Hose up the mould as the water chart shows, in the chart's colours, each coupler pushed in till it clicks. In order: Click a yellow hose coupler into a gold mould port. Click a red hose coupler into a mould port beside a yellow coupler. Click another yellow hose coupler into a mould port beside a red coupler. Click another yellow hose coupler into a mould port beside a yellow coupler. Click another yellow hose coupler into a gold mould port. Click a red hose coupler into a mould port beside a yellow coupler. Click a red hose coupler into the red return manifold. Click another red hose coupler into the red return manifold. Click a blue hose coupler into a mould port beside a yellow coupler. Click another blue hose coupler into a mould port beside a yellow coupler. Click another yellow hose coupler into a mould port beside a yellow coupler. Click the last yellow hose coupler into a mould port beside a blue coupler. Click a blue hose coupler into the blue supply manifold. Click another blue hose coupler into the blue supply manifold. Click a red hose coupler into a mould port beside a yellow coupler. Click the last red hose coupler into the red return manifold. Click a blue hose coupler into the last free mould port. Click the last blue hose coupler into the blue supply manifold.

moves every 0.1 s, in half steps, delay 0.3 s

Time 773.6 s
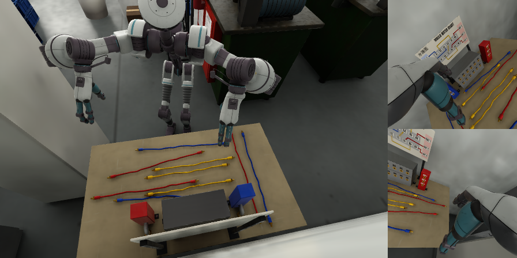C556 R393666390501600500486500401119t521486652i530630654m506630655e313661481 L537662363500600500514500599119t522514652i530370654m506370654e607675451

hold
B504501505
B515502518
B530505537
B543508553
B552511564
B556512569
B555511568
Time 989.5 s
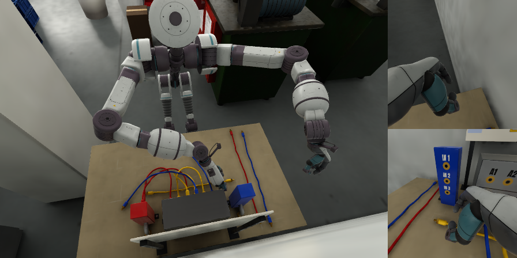C556 R549754337549587509518500402016t524533633i525584635m509554593e408672371 L649715332473579445411458484016t524467633i526416635m509446593e642655473

R516510503
R529520508500502500500
R537526509
R535532509498502500500
R528532505498502500500
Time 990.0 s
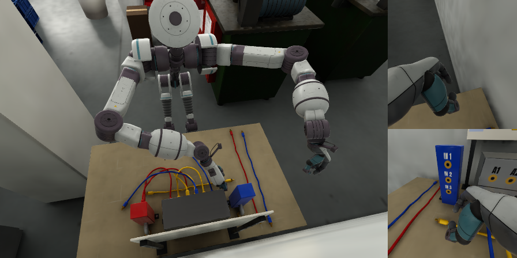C556 R551756338549587509518500402016t524533633i525584635m509554593e409673371 L649715332473579445411458484016t524467633i526416635m509446593e642655473

R513534505
R506530501e510518500
R500526500
R500516500
R500508500
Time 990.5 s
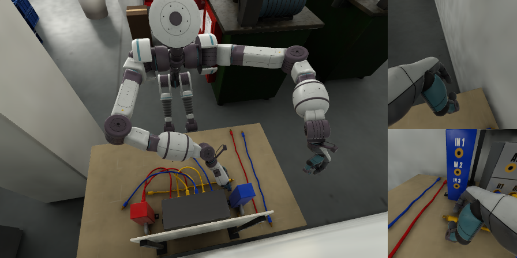C556 R558763339549587508517500401016t524533633i525584635m509554593e417680370 L650715332473579445411458484016t524467633i526416635m509446593e642655473

hold
Rt499500501 L500502500
Ri500499500m499500501
hold
Rt499501500i500498500
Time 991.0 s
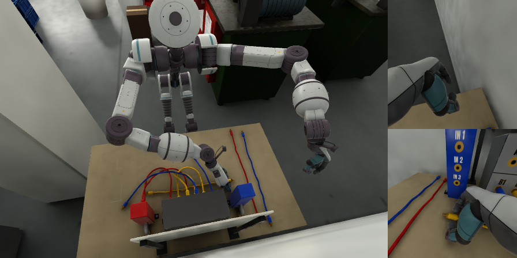C556 R558766339549587508516500401016t525533633i525584635m509554593e418682370 L649715332473579445411458484016t524467633i526416635m509446593e642655473

R498502500t499504500i500495500
R496498497i501495500
Ri501495500
Rt500502500i501495500
Rt500502500i500495500
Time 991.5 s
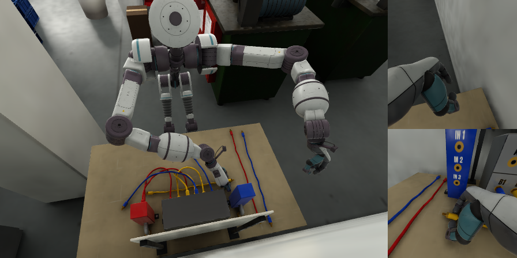C556 R558766339549587508516500401012t524535633i526581635m508554593e418682370 L649715332473579445411458484016t524467633i526416635m509446593e642655473

Rt500502500i500495500
Rt500502500i500495500
Rt500504500i500498500
Rt501503499i501497498m501500499
Rt501510495i502490494m501500496
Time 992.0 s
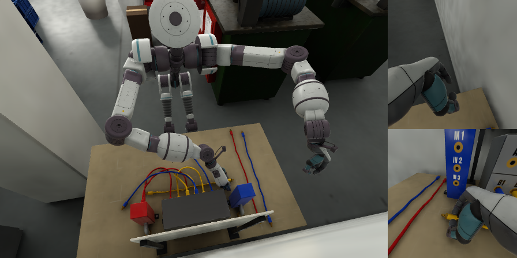C556 R557766339549587508516500401005t524539633i527574636m508554593e417682370 L649715332473579445411458484016t524467633i526416635m509446593e642655473

Rt502517491i503483490
Rt502518491i503482490m500500496
R500492500t503519491i504481490m500500496
R502484500m500500496
R507470503m500500496
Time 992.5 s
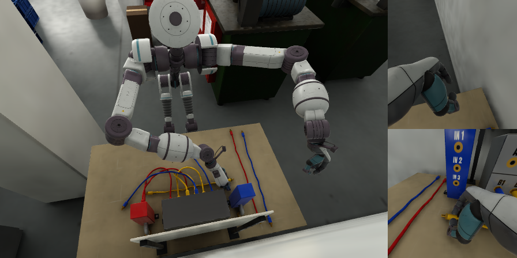C556 R557766339549587508516500401001t524541632i527571635m509554590e417682370 L649715332473579445411458484016t524467633i526416635m509446593e642655473

R517462509m500500496
R537454521
R559452534m500500496e549470497
R585456545e578474498
R602462550e595482502
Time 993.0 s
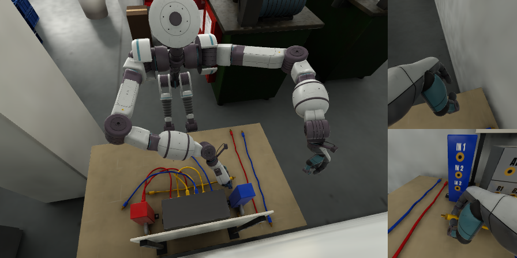C556 R560760340549587508516500401001t524541633i527571635m509554583e418679370 L649715332473579445411458484016t524467633i526416635m509446593e642655473

R616470544m500501498e611490507
R620474533e618496512
R623482517e621502519
R623482507500502498500e618512524
R609470504505506497500e597538525
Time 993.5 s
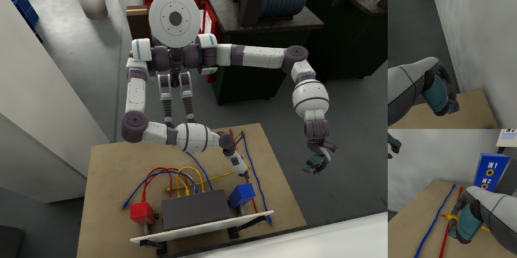C556 R584750351549587508516500401001t523541633i527571635m509555579e437674370 L649715332473579445411458484016t524467633i526416635m509446593e642655473

R590452509509512496500e573566524
R560428517514520492500e547554519
R536404527518526489500e534510513
R517386538521528488500
R512378545523530486500
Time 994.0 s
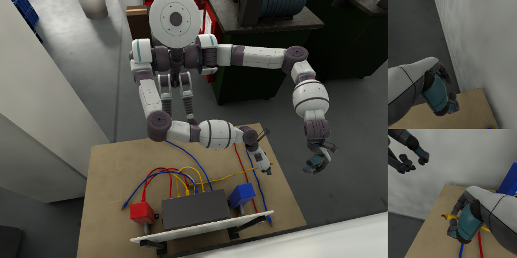C556 R611741354551586510511505401001t523541633i527571635m509555579e463680376 L650715332473579445411458484016t524467633i526416635m509446593e642655473

R509376547523530484500e513430505
R510376545523530484500e515412507
R508374544524528482500e506388509
R506378544522528482500e506388513
R501380539520526481500e497380518 L500498500
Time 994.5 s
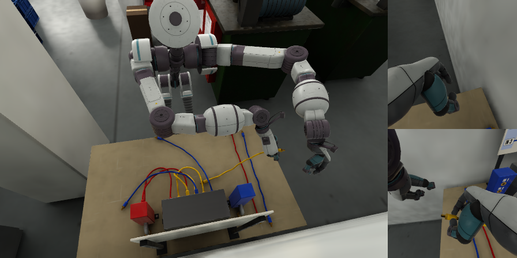C556 R616715363562577512490523403001t523541633i527571635m509555579e469675378 L649715332473579445411458484016t524467633i526416635m509446593e642655473

R491400537517526485500e493404517
R470424521512526488500e475414512
R446456504509526494500e459436502
R416494482506526499500e439458490
R394522468503526505500e428486480
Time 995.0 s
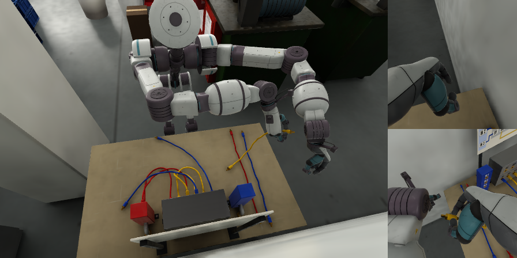C556 R617684374576564508472543414001t523541633i527571635m509555579e470648381 L649715333473579445411458484016t524467633i526416635m509446593e642655473

R382536459502526509500e421498477
R380544459502524509500e419504478
R380544459504524509500e420500483
R380544459504526511500
R380540459504526511500
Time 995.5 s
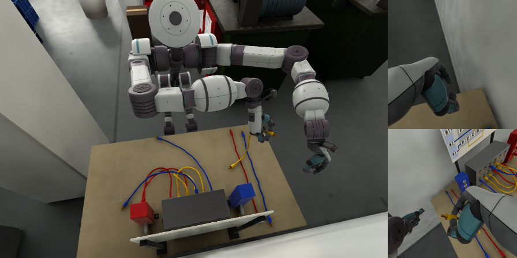C556 R593684368576564491452547426001t523541633i527571635m509555579e455638379 L649715332473579445411458484016t524467633i526416635m509446593e642655473

R379546461504526511500
R378546458504526509500
R380544459504526509500e422508495
R378544458504526509500e425510498
R380544459506526509500t504520490m500501500e425512500
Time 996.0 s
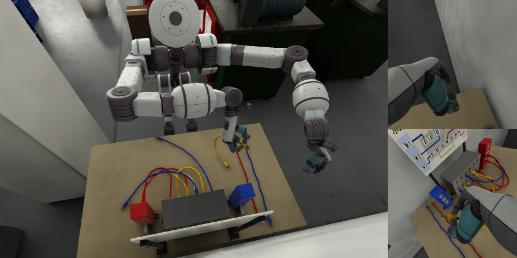C556 R562694358568569476434545440001t523541633i527571635m509555579e435640375 L649715332473579445411458484016t524467633i526416635m509446593e642655473

R380544459506526509500e422514502
R380546459506526509500e424516504
R380544459506526509500e424518506
R380546459506526509500e423522508
R380542459507526507500e422520512
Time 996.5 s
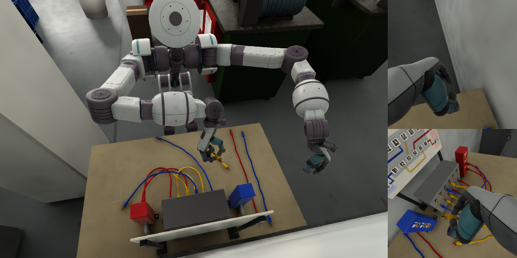C556 R532705347557574465419542459002t524541633i527571635m509556579e414643374 L649715332473579445411458484016t524467633i526416635m509446593e642655473

R381544461507526507500e424518514
R390540459507524505500
R402544457507522505500
R426548449505518505500
R451546446503512505500
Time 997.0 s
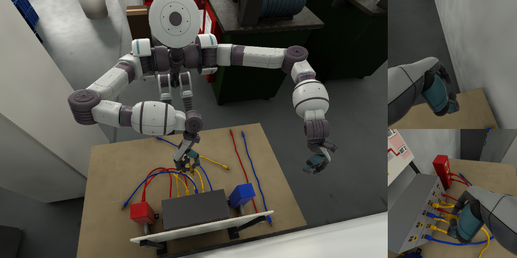C556 R501716336544579458410539480002t524541633i527571635m509556579e394648377 L649715332473579445411458484016t524467633i526416635m509446593e642655473

R480542445502506502500
R498536449
R506524456
R506516467e516506493
R504506478e513498496
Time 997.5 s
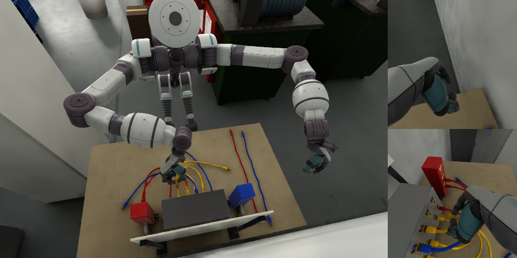C556 R486727324537582457408538492002t524541633i527571635m509556579e386655378 L649715332473579445411458484016t524467633i526416635m509446593e642655473

R502502488
R501500494
R500500498
hold
hold
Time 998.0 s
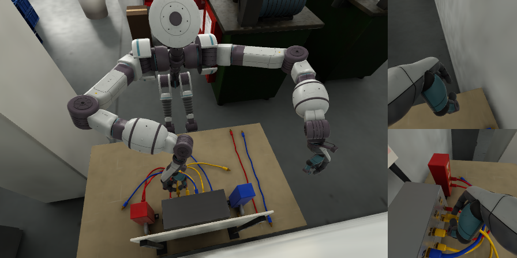C556 R487731316537582457408538492002t524541633i527571635m509556579e389657377 L649715332473579445411458484016t524467633i526416635m509446593e642655473

R503496496498502500500
R505492495496502499500
R506492491
R502498490
R500502492
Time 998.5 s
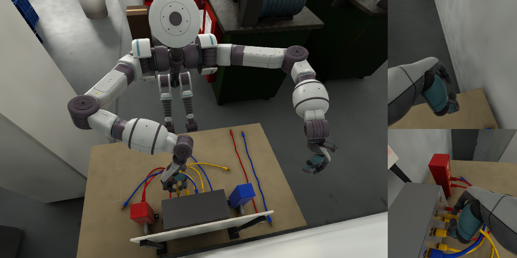C556 R488730316537581455408538492002t524541633i527571635m509556579e389657377 L649715332473579445411458484016t524467633i526416635m509446593e642655473

R499506496
R500506498
R500506498
R501502496
R501498494
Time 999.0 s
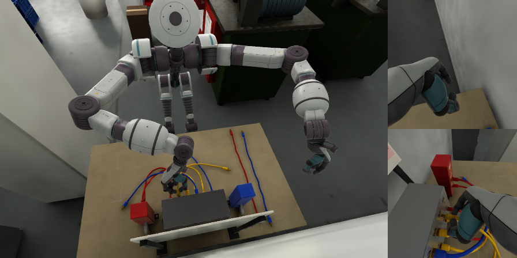C556 R488730314537581455408538492002t524541633i527571635m509556579e390657377 L649715332473579445411458484016t524467633i526416635m509446593e642655473

R501496494
R501494494
hold
hold
hold
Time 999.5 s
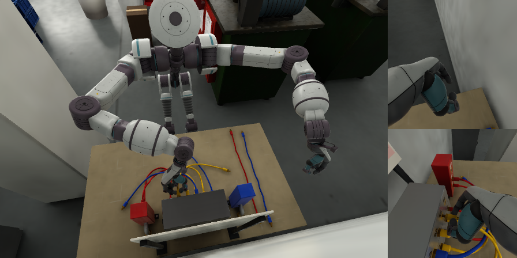C556 R488731313537581455408538492002t524541633i527571635m509556579e390657376 L649715332473579445411458484016t524467633i526416635m509446593e642655473

hold
hold
hold
hold
hold
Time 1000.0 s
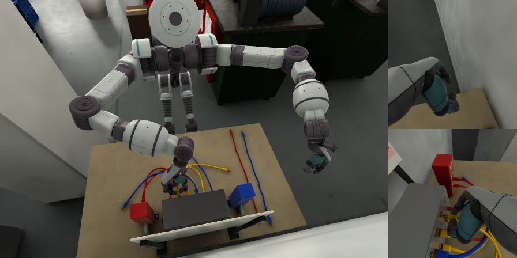C556 R488730313537581455408538492002t524542633i527571635m509556579e390657376 L649715332473579445411458484016t524467633i526416635m509446593e642655473

hold
R501498492
R503498486
R503498482
R504500480
R506496481
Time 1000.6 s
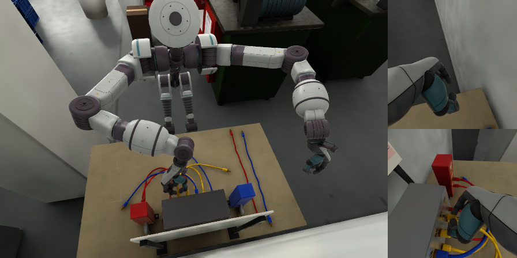C556 R488730313537581455408538492002t523542633i527571635m509556579e391657376 L649715332473579445411458484016t524467633i526416635m509446593e642655473

R506494479
R506496479
R506500481
R503506482
R503506486
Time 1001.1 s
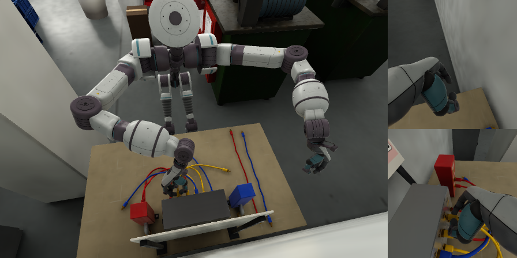C556 R489730311537581455408538492001t522542632i527572636m509556579e392657376 L649715333473579444411458484016t524467633i526416635m509446593e642655473

R501506486
R501504486
R501500486
R502496488
R501498492
